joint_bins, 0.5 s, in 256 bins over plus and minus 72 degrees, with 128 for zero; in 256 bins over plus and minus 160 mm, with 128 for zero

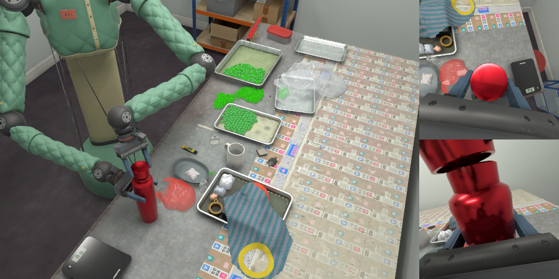R joints 42 19 -59 77 6 0 -142, 954 103 193, 70 72 -4, 72 -70 0, 81. L joints 65 27 -68 92 -142 90 76, 931 89 306, 49 14 -86, 34 -94 5, 66. Torso joints 820. Camera 1830 33 1376, -65 24 -72, 33 94 1

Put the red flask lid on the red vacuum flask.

128 128 128 128 128 128 128 163 128 127 128 124 129 127 126 131 128
